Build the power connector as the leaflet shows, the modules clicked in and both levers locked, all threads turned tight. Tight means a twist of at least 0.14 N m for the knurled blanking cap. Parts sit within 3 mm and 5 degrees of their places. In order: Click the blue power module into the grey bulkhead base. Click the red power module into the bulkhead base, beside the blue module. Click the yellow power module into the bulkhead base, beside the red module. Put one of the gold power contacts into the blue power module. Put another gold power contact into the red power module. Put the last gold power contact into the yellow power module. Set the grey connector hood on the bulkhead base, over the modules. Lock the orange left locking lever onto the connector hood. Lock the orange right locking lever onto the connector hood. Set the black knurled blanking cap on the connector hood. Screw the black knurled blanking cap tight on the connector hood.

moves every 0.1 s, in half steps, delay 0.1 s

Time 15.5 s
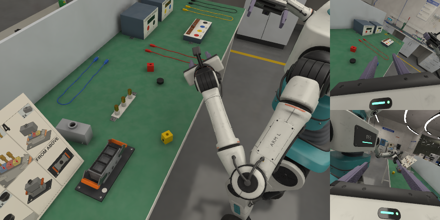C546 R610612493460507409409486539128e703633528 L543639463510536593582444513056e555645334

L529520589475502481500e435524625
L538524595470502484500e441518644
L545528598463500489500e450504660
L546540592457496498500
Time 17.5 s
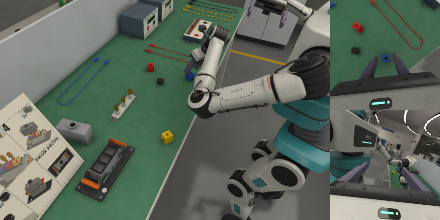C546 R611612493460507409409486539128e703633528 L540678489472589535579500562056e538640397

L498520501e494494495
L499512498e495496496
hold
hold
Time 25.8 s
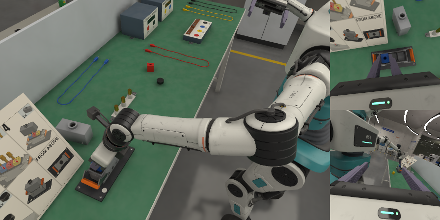C546 R611612494460507409409486539128e703633528 L454669356459589519541499591028e548584318

L498536497
L498536497
hold
L498516497
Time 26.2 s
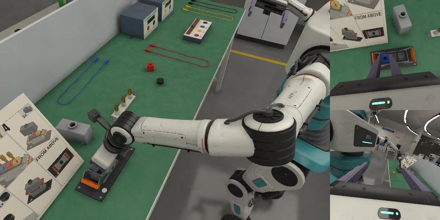C546 R611612494460507409409486539128e703633528 L454670356458589519541500591028e548585318

L498498497
L498494497
L498492497
hold
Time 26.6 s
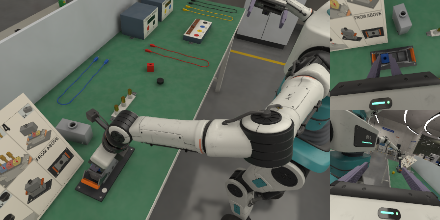C546 R610612493460507409409486539128e703633528 L454670356460590519541500591028e548585318

hold
L500500500500500500500
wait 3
L502500499500500500515
hold
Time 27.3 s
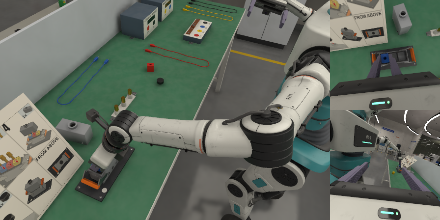C546 R610612493460507409409486539128e703633528 L454670356460590519541499591028e548585318

hold
hold
hold
hold
L499490503
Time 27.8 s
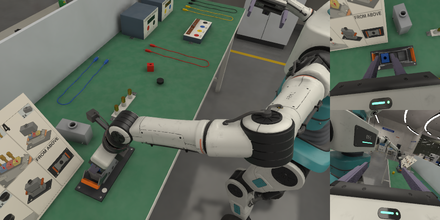C546 R611612493460507409409486539128e703633528 L455670356460590519541500591043e548584318

L500466507500502500500
L505452528498508501513
L516464574499516503500
L524484612501522502500
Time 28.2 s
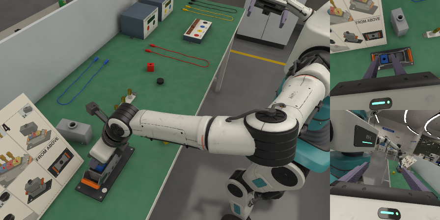C546 R611612493460507409409486539128e703633528 L455662361460589520545500589043e548583318

L527494624502526499500
L527498624503526501500
L527500624501526502500
L528502626501526502500
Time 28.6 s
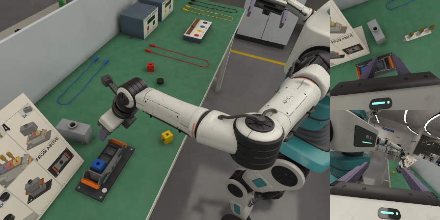C546 R611612493460507409409486539128e703633528 L462661388464589528561500579056e542595322

L527502624501526502500
L529502623503526501500
L530504625503526501500
L530506625501526502500
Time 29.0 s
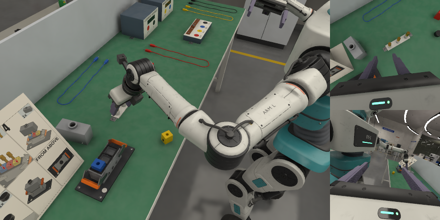C546 R610612493460507409409486539128e703633528 L468662416470588536576500565056e534613336

L529508623501526502500
L529508623503524501500
L529508623503524501500
L529508623501526502500
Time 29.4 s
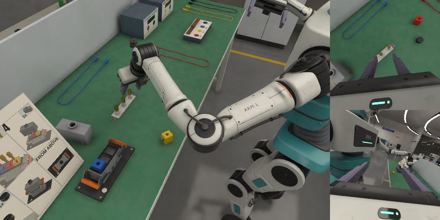C546 R610612493460507409409486539128e703633528 L475663444477588542587500549056e528622356

L529510623501526502500
L530512622503524501500
L529512621503524501500
L529514621504526502500
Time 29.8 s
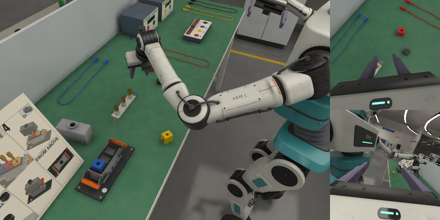C546 R610612493460507409409486539128e703633528 L482666471486588546595499531056e526625379

L529518621504526502500
L528522614503524501500
L523522598503520501500
L519524574501516502500
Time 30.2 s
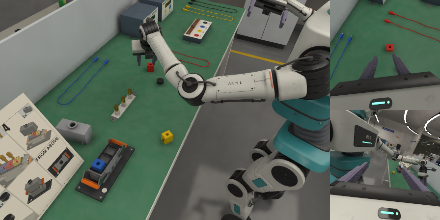C546 R610612493460507409409486539128e703633528 L489670497495587549599499512056e530622402

L510524546501510502500
L504520524503506501500
L500510507
hold
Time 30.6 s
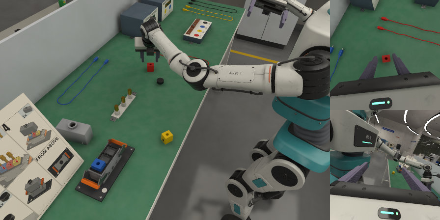C546 R611612493460507409409486539128e703633528 L491675506498586550600500504056e533621409

hold
hold
L500518500
L503532501500498500500
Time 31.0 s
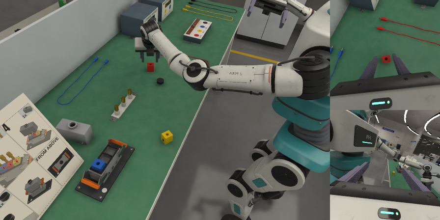C546 R611612493460507409409486539128e703633528 L491675506498586551600500504056e533621409

L504532499
L502522499
L500512500
hold
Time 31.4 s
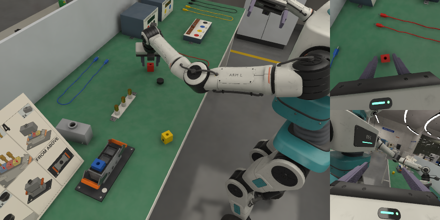C546 R611612493460507409409486539128e703633528 L492681506498586551600500505056e534624409

hold
hold
L500500500500500500466
hold
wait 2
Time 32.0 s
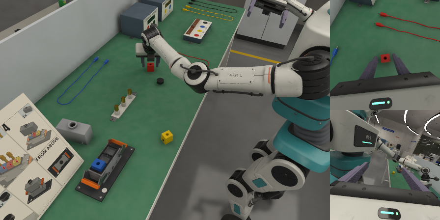C546 R611612493460507409409486539128e703633528 L492681506498586551600500505042e534624409

hold
hold
L499486498500496500500
L497462495500488500500
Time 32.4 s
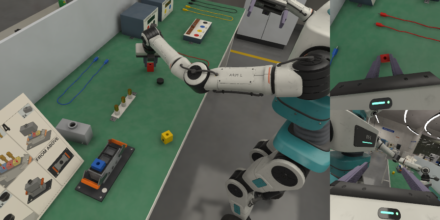C546 R610612493460507409409486539128e703633528 L492681506498586551600500505033e534624409

L490438478500474500500
L482424449500458500500
L477428421499448498500
L473438404499446498500
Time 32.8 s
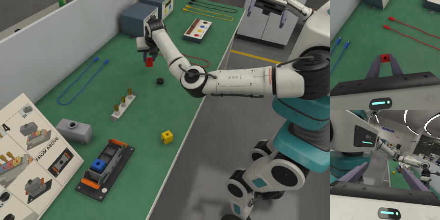C546 R611612494460507409409486539128e703633528 L489667498484586548595500530033e528622396

L470448399499446498500
L469456395499446498500e489498435
L470460392499444498500
L472466388499444498500
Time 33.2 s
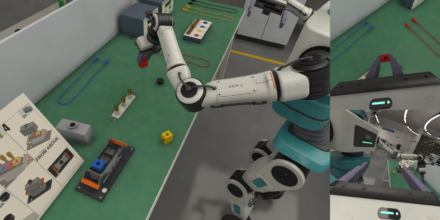C546 R611612493460507409409486539128e703633528 L482656476467586538575500566033e525621381

L471468387499444498500
L470472385499444498500
L471476384499444498500
L473478383499444498500
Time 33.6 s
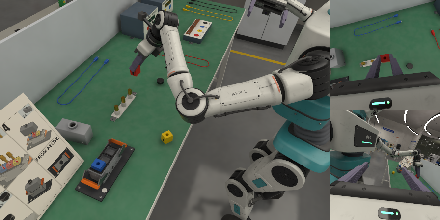C546 R611612493460507409409486539128e703633528 L475648451454586521541500591033e525619368

L472480381497444499500
L473482383498444501500e502476453
L476486383500444500500e503472452
L475488382499446498500e504468453
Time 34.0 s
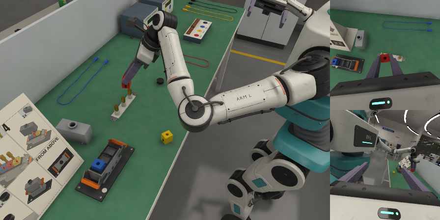C546 R610612493460507409409486539128e703633528 L469644425449586500499500600033e525614358

L476494380499446498500e505468458
L477498382500444500500
L479500384500444500500
L479506384499446498500
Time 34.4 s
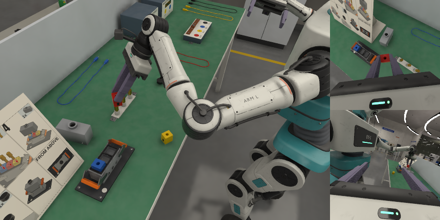C546 R611612493460507409409486539128e703633528 L464643398454586479458499591033e527609348

L480516385497446499500
L482524386498446501500
L484536399498448501500
L488552416498452501500
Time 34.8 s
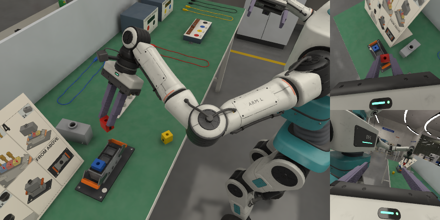C546 R611612493460507409409486539128e703633528 L459647373467586462424500565033e529609344

L493558444498460501500
L498550472500470500500
L500536490500482500500
L501524497
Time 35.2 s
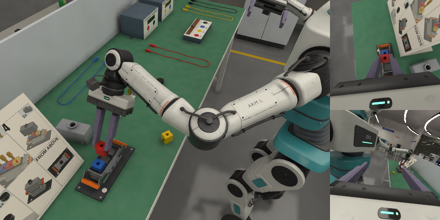C546 R610612493460507409409486539128e703633528 L458658362479586454409500542033e529612345

L501516502
L499508503
L499504503
hold
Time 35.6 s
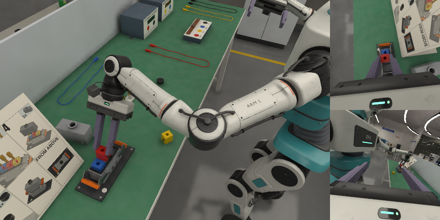C546 R611612493460507409409486539128e703633528 L458662362480586454409500541033e529613346

L500500500
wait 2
L500502500
L501504502
L501512502
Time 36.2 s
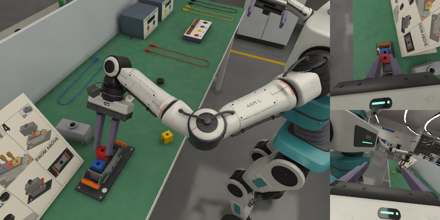C546 R611612493460507409409486539128e703633528 L458662362480586454409500541033e529613346

L499520503
L500524500
L500526500
L500530500
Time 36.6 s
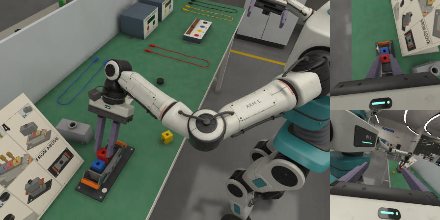C546 R611612494460507409409486539128e703633528 L458666363479586454409500541033e529614346

L499538496
L501532497
L499532496
L499534496
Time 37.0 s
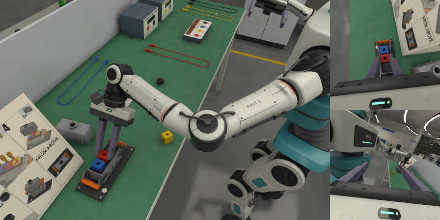C546 R611612494460507409409486539128e703633528 L458669363478586453409499541033e529615346

L499530496501500497500
L499508496
L499484496
L499480496
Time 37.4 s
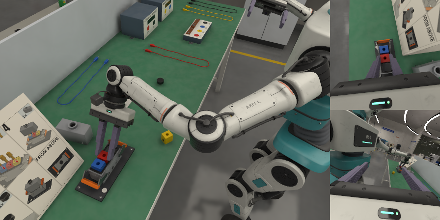C546 R610612493460507409409487539128e703633528 L458670363480586454409500541033e529615346

hold
hold
hold
L503496501500500500500
hold
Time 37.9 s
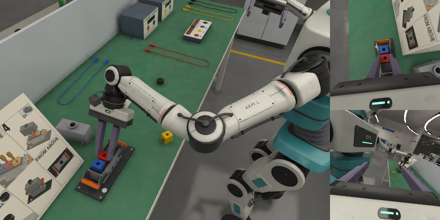C546 R610612493460507409409487539128e703633528 L458670363480587455409500541033e529615346

hold
hold
L500498500500500500500
hold
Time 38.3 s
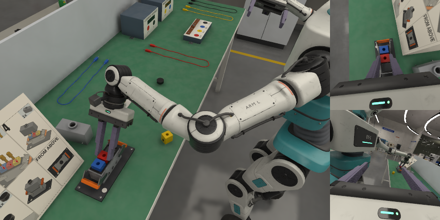C546 R610612493460507409409486539128e703633528 L458670363480587455409500541033e529615346

hold
hold
L500498500500500500515
hold
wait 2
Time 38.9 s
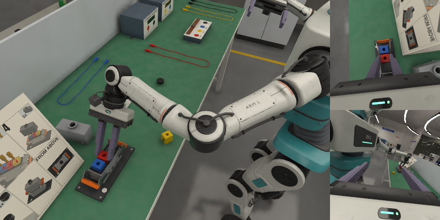C546 R610612493460507409409486539128e703633528 L458670363480587455409500541043e529615346

hold
L500480500498504501500
L500448500498510501508
L506430501500522500500
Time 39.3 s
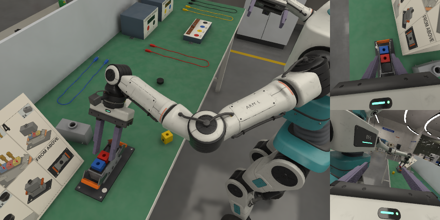C546 R610612493460507409409486539128e703633528 L458666363478587455410500543056e529613344

L513428505502540499500
L528436512502550499500
L544448518503554498500
L555460523502554496500
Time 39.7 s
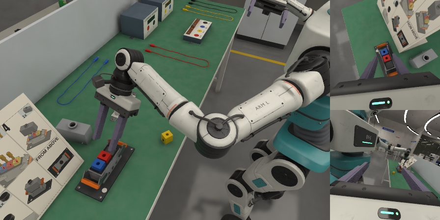C546 R611612493460507409409486539128e703633528 L463651365466587465428499569056e535603331

L561470526502552496500
L565480528502552496500
L569488530501554494500
L571498533501554494500
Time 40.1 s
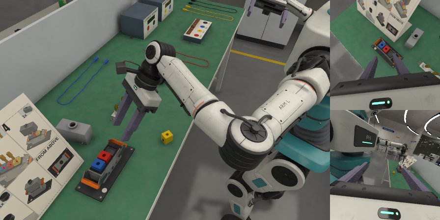C546 R611612493460507409409486539128e703633528 L476645371456588481461500592056e547589318

L571504533501552494500
L571510536503552493500
L570516539504554495500
L564524541502554496500
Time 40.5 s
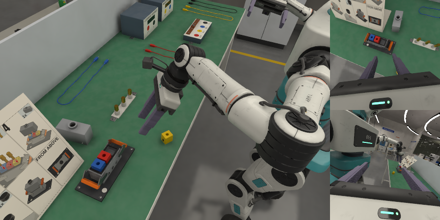C546 R611612493460507409409486539128e703633528 L492646378455589500502501600056e559577311

L560534541499552496500e525490487
L551544543499552496500
L541552542499554496500
L532560539499554496500
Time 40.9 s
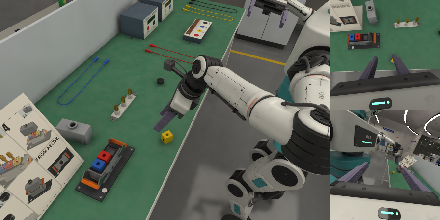C546 R611612493460507409409486539128e703633528 L505654387461590517542501591056e562576310

L522568536499552496500
L514566527499548498500
L507558517499542498500
L504544509499532498500
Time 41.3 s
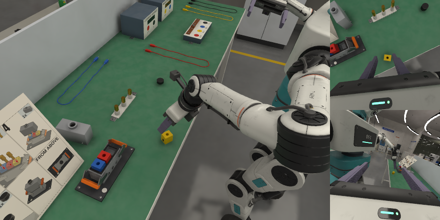C546 R610612493460507409409486539128e703633528 L509669394472592529573500569056e557579312

L502530503499522498500
L503516501500512500500
hold
hold
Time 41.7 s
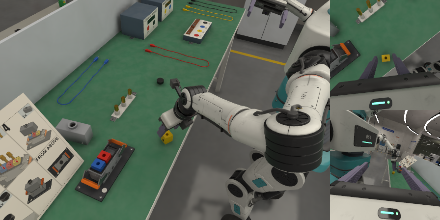C546 R610612493460507409409486539128e703633528 L510675395477592533582500557056e556580313

hold
L498516501498506501500
L499532503498512501500
L501532502500510500500
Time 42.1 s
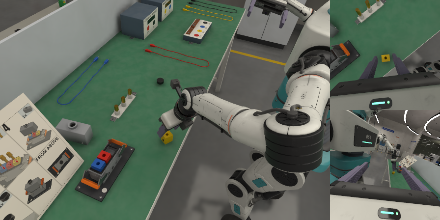C546 R611612493460507409409486539128e703633528 L510677395478592533584501555056e554581313

L500522500
L500510500
L500502500
hold
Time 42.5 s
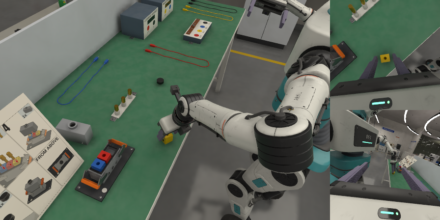C546 R611612493460507409409486539128e703633528 L510681395479592534585500552056e553582314

hold
L500500500500500500466
hold
hold
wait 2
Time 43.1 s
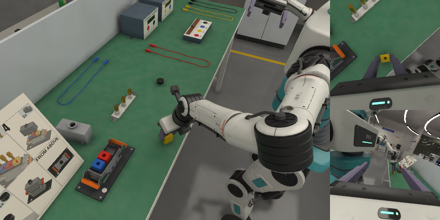C546 R611612493460507409409486539128e703633528 L510681395479592534585500552033e553582314

hold
L500490500500494500500
L497474499500486500500
L489460495500474500500
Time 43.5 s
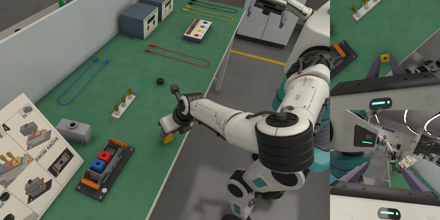C546 R610612493460507409409486539128e703633528 L510678395477592533583500556033e554581314

L480456489500460500500
L471458486500450500500
L462464483500446500500
L459470479500446500500
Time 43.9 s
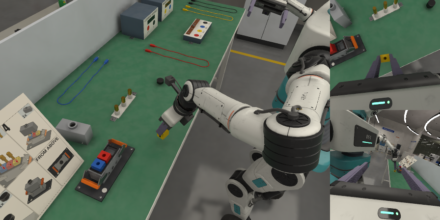C546 R611612493460507409409486539128e703633528 L504669392468592523558500582033e555581313

L455472477500448500500
L454476476500448500500
L455480477500446500500
L454480476500446500500
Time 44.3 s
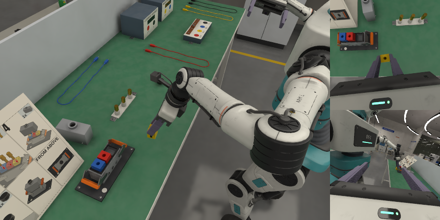C546 R611612493460507409409486539128e703633528 L494664387462592508520500598033e550586315

L454482476500448500500
L454484476500448500500
L454486476498448501500
L454488476498448501500
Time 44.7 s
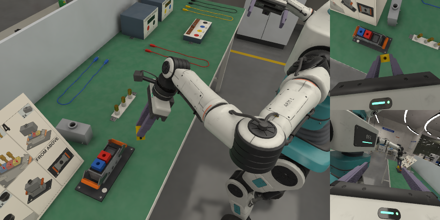C546 R611612493460507409409486539128e703633528 L483660382462592492480500598033e543593321

L454488476498448501500
L454488476499448503500
L454490476499448503500
L456492474500448500500
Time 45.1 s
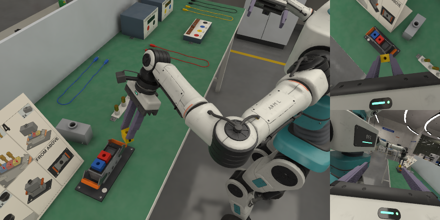C546 R611612493460507409409486539128e703633528 L473658376468592477442500582033e536602329

L457496476500448500500
L458498478498450501500e470520552
L462502480498454501500
L470506484498462501500
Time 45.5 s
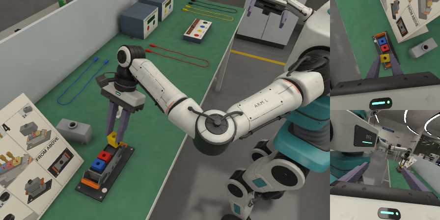C546 R610612493460507409409486539128e703633528 L464657371480592467416501554033e530607341

L480510489498472501500
L491512494499482503500
L496514498
L499514498
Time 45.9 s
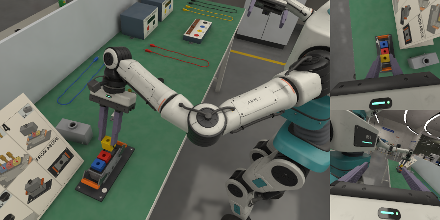C546 R611612493460507409409486539128e703633528 L461660370484592464408500540033e528609346

L500508500
L500504500
hold
hold
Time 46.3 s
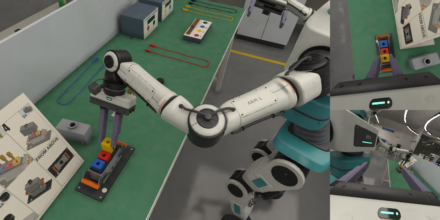C546 R611612493460507409409486539128e703633528 L461661370484592464409500541033e528609345

hold
L501508502
L501518502
L499522503
L499522503
